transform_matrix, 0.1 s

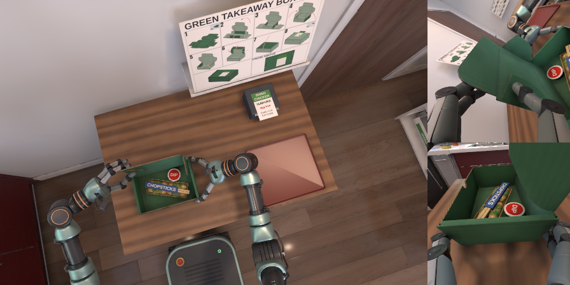R 529 -102 40, 0 86 -52, 100 0 0, 126, tips 0 -83 140, 12 84 140, -12 81 141. L 597 89 217, 37 -92 -16, -42 -1 -91, 44, tips 0 32 145, 12 -30 147, -12 -29 147. Base. Camera 423 -159 1147, 20 -5 -98, -25 -97 0
right matrix: 0.000 1.000 0.003 0.529 0.517 -0.002 0.856 -0.102 0.856 0.002 -0.517 0.040; gripper: 0.126; thumb: 0.000 -0.083 0.140; index: 0.012 0.084 0.140; middle: -0.012 0.081 0.141
left matrix: -0.831 -0.419 0.366 0.597 -0.400 -0.008 -0.917 0.089 0.387 -0.908 -0.161 0.217; gripper: 0.044; thumb: 0.000 0.032 0.145; index: 0.012 -0.030 0.147; middle: -0.012 -0.029 0.147
base: 0.000 0.000 0.000

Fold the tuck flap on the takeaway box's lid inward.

right matrix: 0.000 1.000 -0.001 0.528 0.518 0.000 0.856 -0.102 0.856 -0.001 -0.518 0.040; thumb: 0.000 -0.070 0.146; index: 0.012 0.074 0.145; middle: -0.012 0.067 0.147
left matrix: -0.879 -0.293 0.376 0.594 -0.393 -0.004 -0.920 0.089 0.271 -0.956 -0.112 0.218; gripper: 0.031; thumb: 0.000 0.022 0.143; index: 0.012 -0.023 0.146; middle: -0.012 -0.022 0.146
